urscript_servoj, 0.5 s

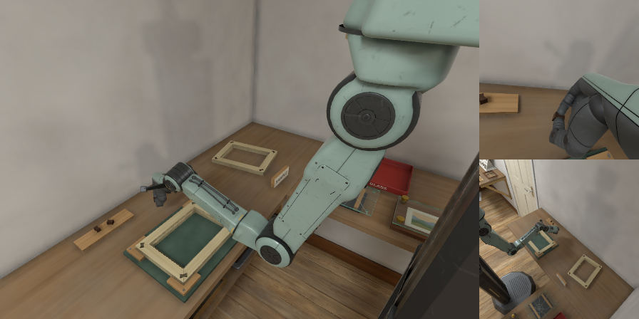R joints -10 11 97 -16 -62 40, 701 88 67, 25 17 -95, 90 -41 16, 0, tips 23 43 128, 25 67 131, 8 53 78, -13 51 69. Torso joints 728. Base. Camera -26 414 720, 57 -62 -54, -73 -68 1
servoj([-0.1811, 0.2005, 1.6871, -0.2758, -1.0898, 0.7027])
rq_move(255)
set_thumb([0.023, 0.043, 0.128])
set_index([0.025, 0.067, 0.131])
set_middle([0.008, 0.053, 0.078])
set_ring([-0.013, 0.051, 0.069])
set_torso([0.728])
set_base([0.000, 0.000, 0.0000])

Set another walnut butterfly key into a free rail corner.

servoj([-0.0746, -0.0260, 1.8877, -0.4085, -1.0161, 0.8936])
set_thumb([0.023, 0.046, 0.127])
set_index([0.025, 0.063, 0.129])
set_base([0.000, 0.000, 0.0002])
